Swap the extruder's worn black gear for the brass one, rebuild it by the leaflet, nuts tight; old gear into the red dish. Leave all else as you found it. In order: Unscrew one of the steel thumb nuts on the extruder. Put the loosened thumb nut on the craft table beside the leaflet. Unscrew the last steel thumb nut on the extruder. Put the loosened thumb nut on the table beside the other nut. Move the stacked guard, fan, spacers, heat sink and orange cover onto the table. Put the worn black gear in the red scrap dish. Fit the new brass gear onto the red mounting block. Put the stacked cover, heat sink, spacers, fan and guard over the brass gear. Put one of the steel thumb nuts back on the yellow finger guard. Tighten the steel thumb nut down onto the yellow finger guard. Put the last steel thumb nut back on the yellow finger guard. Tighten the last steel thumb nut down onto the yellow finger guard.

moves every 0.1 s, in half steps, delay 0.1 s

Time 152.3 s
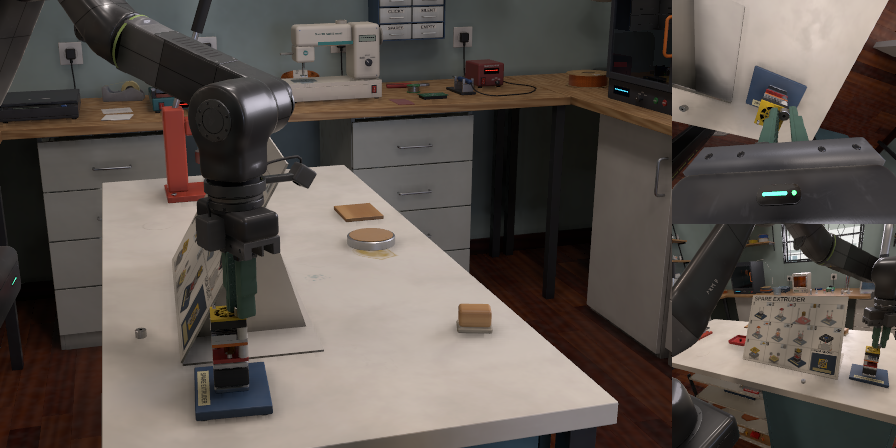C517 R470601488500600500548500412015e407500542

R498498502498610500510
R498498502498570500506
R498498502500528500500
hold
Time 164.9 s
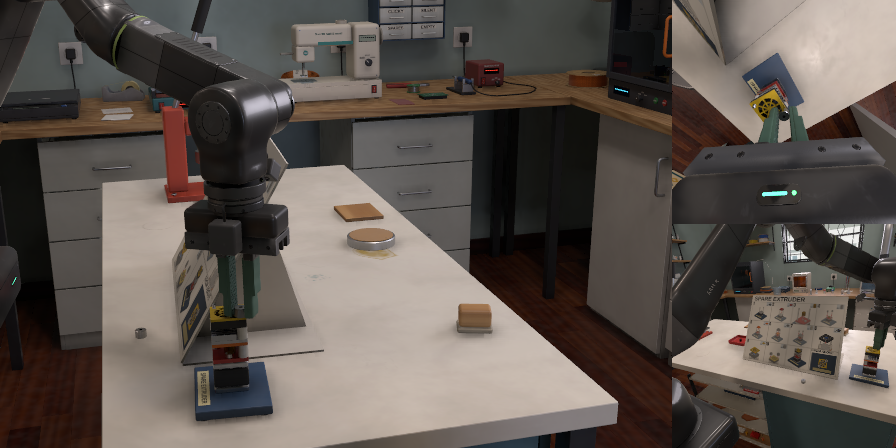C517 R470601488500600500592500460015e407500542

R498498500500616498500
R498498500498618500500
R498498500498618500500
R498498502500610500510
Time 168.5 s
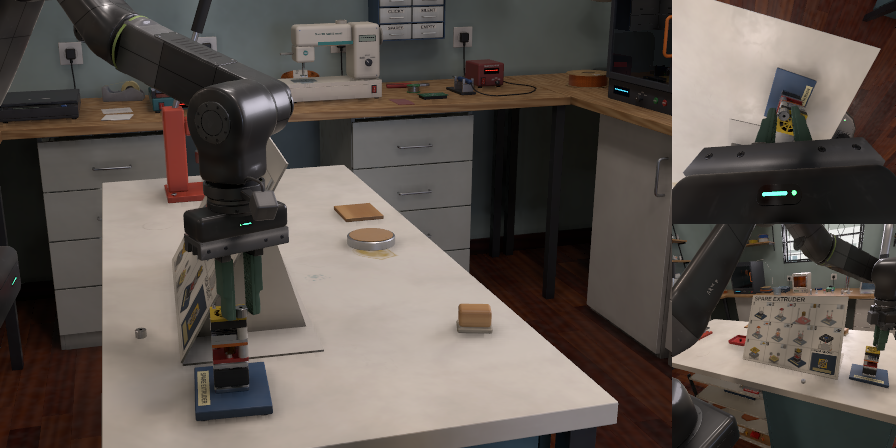C517 R470601488500600500420500440021e407500542

R498498502
hold
hold
R498498502500550500500
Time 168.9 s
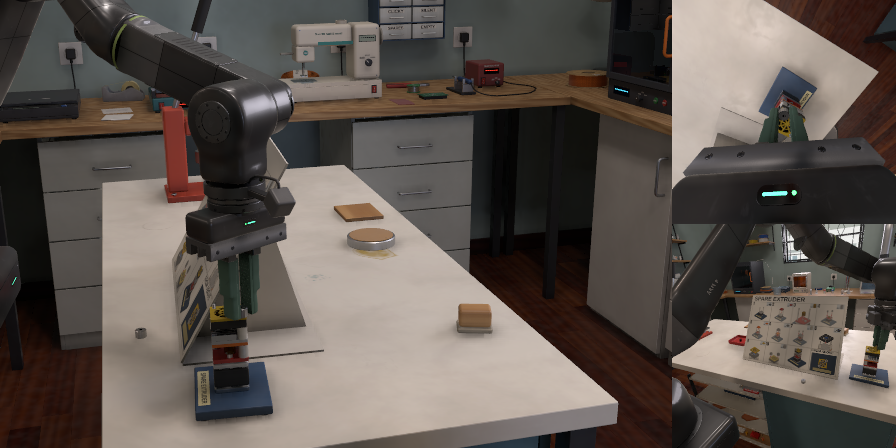C517 R470601488500600500428500431015e407500542

R498498502500598500500
R498498500500614500500
R498498500500616500500
R498498500500618500500
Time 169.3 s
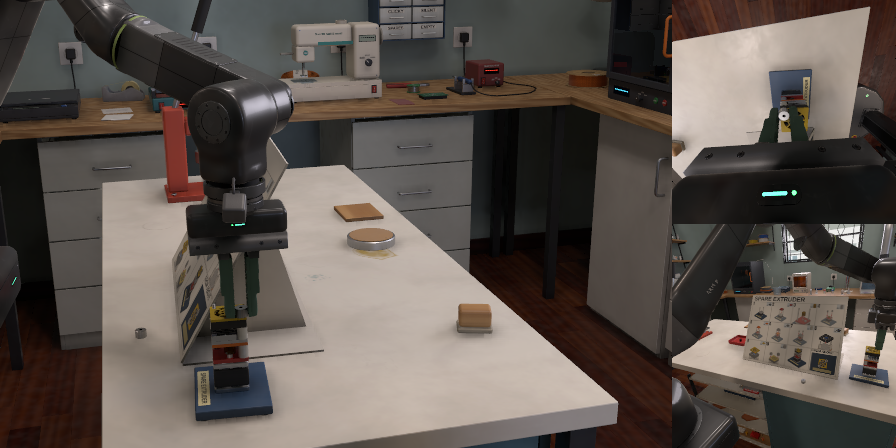C517 R470601488500600500400500493015e407500542

R498498502500618500500
R498498502500616500500
R498498502500616500500
R498498502500616500500
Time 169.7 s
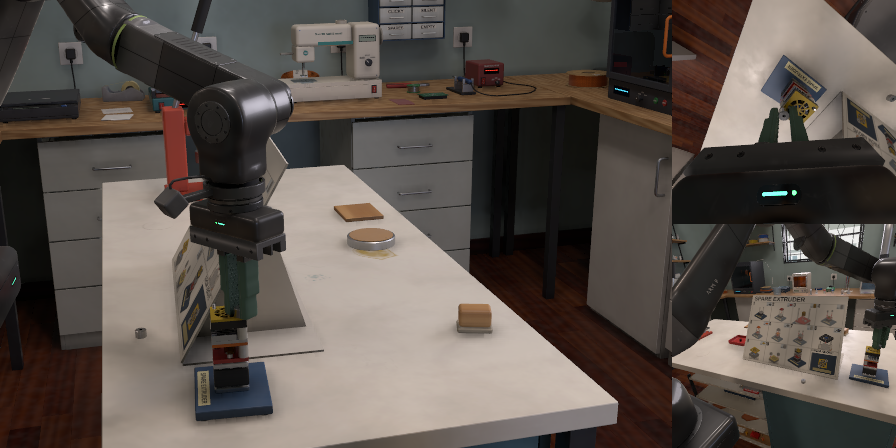C517 R470601488500600500432500573015e407500542

R498498502500616500500
R498498502500616500500
R498498502500618500500
R498498502500618500500
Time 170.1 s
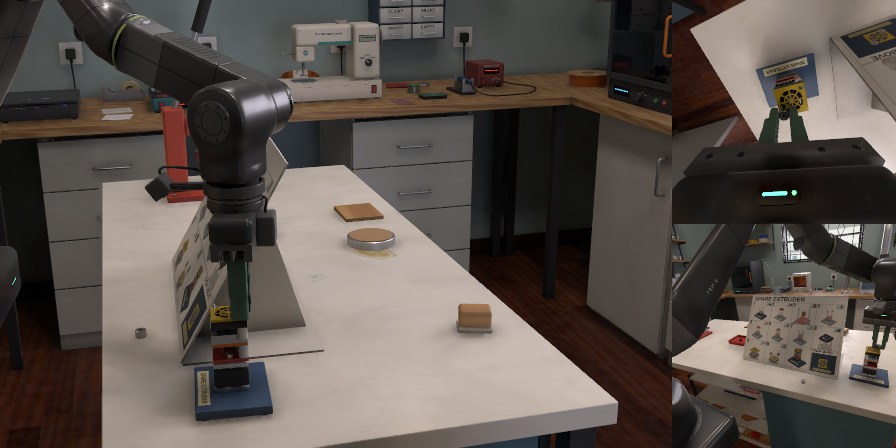C517 R470601488500600500514500599015e407500542

R498498502500618500500
R498498502500618500500
R498498502500618500500
R498498502500616500500
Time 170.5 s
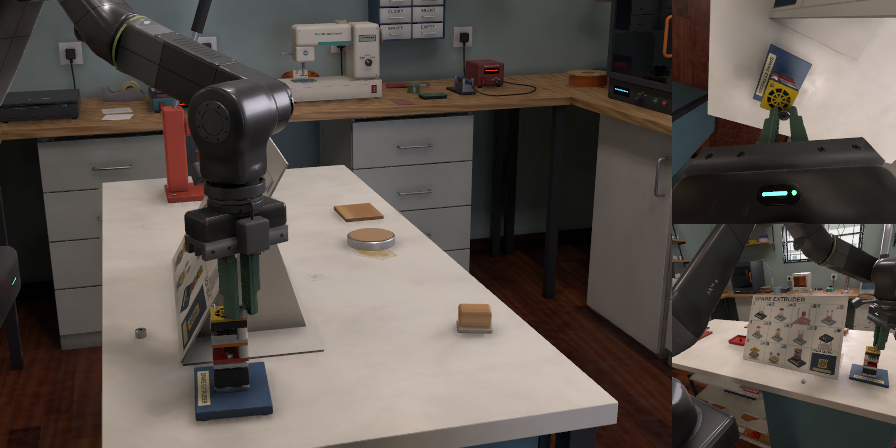C517 R470601488500600500586500551014e407500542

R498498500500618498500
R498498500500618498500
R498498502500610500500
R498498502500570500500
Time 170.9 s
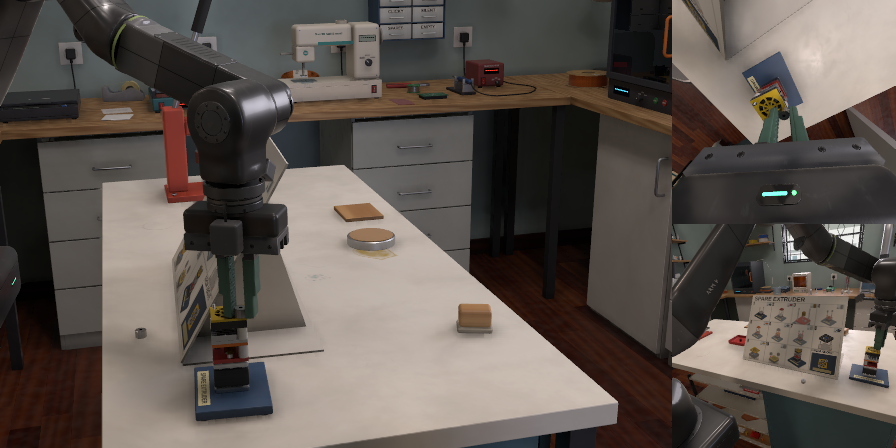C517 R470601488500600500594500467015e407500542

hold
hold
hold
R498498502500530500500
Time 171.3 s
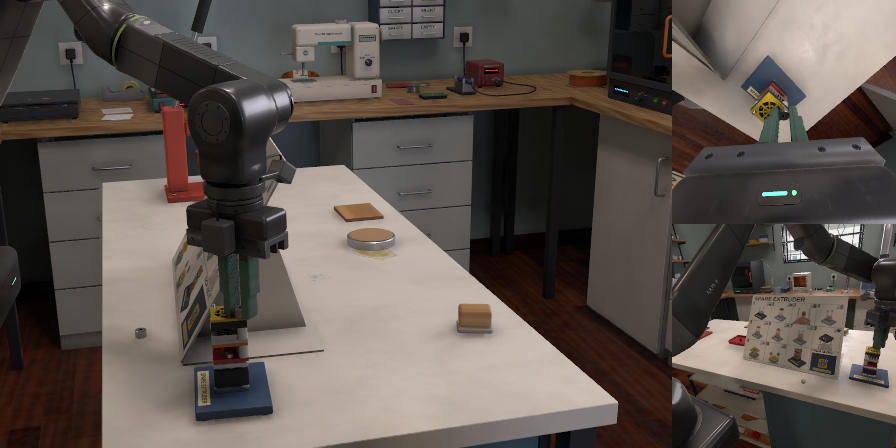C517 R470601488500600500586500448014e407500542

R498498502500554500500
R498498502500538500500
hold
R498498502500504500500
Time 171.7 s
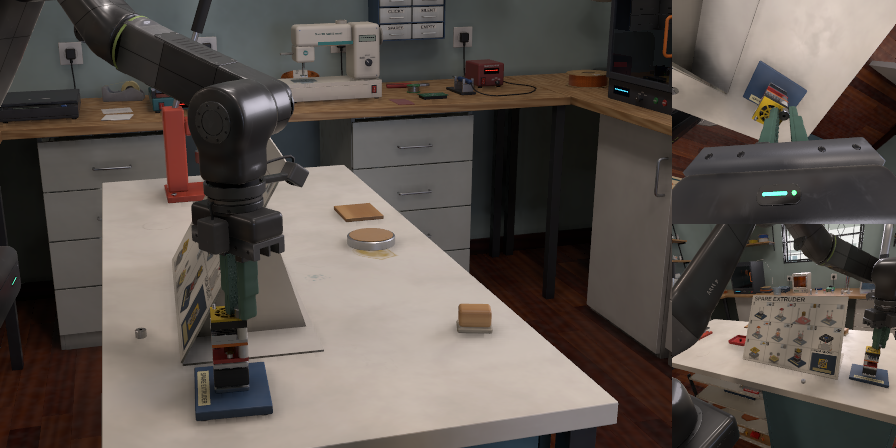C517 R470601488500600500570500429014e407500542

hold
R498498502500508500500
R498498502500532500500
R498498502500552500500
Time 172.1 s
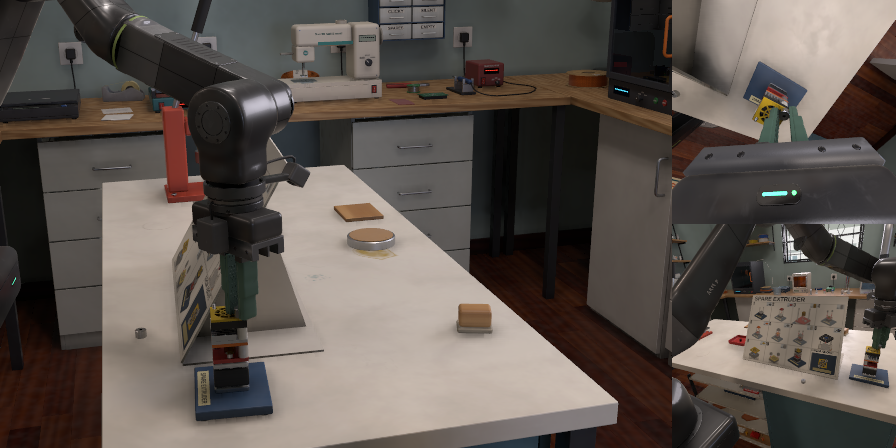C517 R470601488500600500567500425014e407500542

R498498502500538500500
hold
R498498500498504500500
hold
